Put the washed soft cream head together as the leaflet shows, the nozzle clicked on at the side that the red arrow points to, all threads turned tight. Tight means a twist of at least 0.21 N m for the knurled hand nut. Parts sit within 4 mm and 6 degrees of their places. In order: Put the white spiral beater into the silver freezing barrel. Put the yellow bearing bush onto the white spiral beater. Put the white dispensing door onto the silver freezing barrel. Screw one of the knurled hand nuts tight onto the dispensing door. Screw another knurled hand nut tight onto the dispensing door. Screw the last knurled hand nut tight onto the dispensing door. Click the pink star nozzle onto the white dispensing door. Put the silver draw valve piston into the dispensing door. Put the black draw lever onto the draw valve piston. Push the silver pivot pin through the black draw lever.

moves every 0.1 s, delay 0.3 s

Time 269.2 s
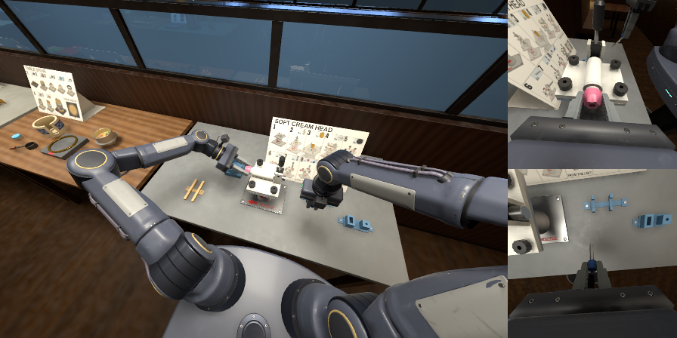C552 R548638313505599511596498473015e581536254 L495644356584550477474500403034e395590315

R465498507530500492500
R465498509530500492500
R466497511529499492500e435506532
R469498514528499493500e432513531
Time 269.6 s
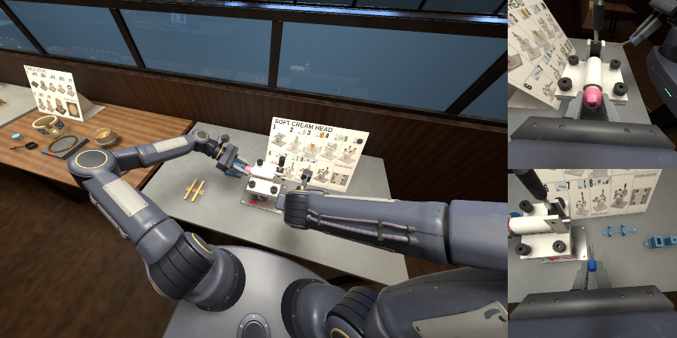C552 R532636316516583553596498473015e571533252 L495644356583550477473500404034e396590315

R482499518520500496500
R497499521509500499500
R505499514503500500500
R504499504
